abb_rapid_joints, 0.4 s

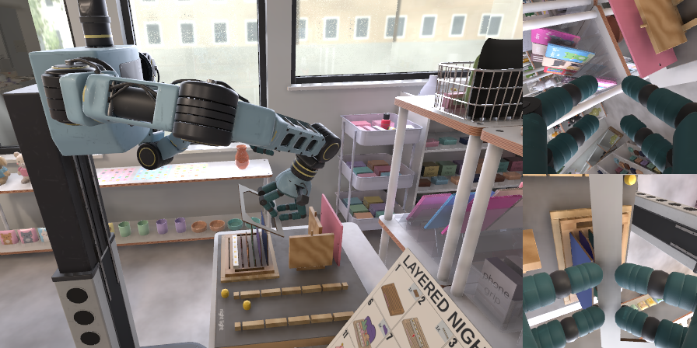R joints 88 34 -111 76 -63 86 34, 445 -177 214, -46 12 -88, -89 -6 46, 7, tips 19 -12 109, 19 11 107, -19 11 109, -19 -12 109. L joints 0 -7 -26 132 -4 -82 -14, 478 28 330, 72 -35 -60, -46 40 -79, 17, tips 19 17 131, 19 -17 131, -19 -17 131, -19 17 131. Torso joints 929. Base. Camera 352 -891 637, 8 92 -39, 99 -10 -2
T_ROB_R: MoveAbsJ [88.1,34.1,-110.9,75.6,-62.5,85.6,33.9], vmax, fine, tool0;
T_ROB_R: g_MoveTo 6.9;
T_ROB_R: Set_thumb [18.6,-12.0,108.6];
T_ROB_R: Set_index [18.6,11.1,107.3];
T_ROB_R: Set_middle [-18.6,11.4,108.6];
T_ROB_R: Set_ring [-18.6,-11.7,109.1];
T_ROB_L: MoveAbsJ [0.1,-7.4,-26.0,132.2,-4.2,-81.8,-14.0], vmax, fine, tool0;
T_ROB_L: g_MoveTo 17.2;
T_ROB_L: Set_thumb [18.6,16.5,130.9];
T_ROB_L: Set_index [18.6,-16.9,131.0];
T_ROB_L: Set_middle [-18.6,-16.9,131.0];
T_ROB_L: Set_ring [-18.6,16.9,131.0];
Set_torso [928.7];
Set_base [0.0,0.0,0.0];

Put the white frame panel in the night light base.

T_ROB_R: MoveAbsJ [84.5,26.8,-107.0,57.8,-48.9,96.7,37.8], vmax, fine, tool0;
T_ROB_R: g_MoveTo 0.0;
T_ROB_R: Set_thumb [18.6,-9.6,107.1];
T_ROB_R: Set_index [18.6,7.1,105.2];
T_ROB_R: Set_middle [-18.6,8.7,107.3];
T_ROB_R: Set_ring [-18.6,-9.3,106.7];
T_ROB_L: MoveAbsJ [7.3,-8.7,-38.1,133.0,4.0,-97.3,5.0], vmax, fine, tool0;
T_ROB_L: Set_thumb [18.6,16.2,130.3];
T_ROB_L: Set_index [18.6,-17.1,130.5];
T_ROB_L: Set_middle [-18.6,-17.0,130.5];
T_ROB_L: Set_ring [-18.6,17.1,130.5];
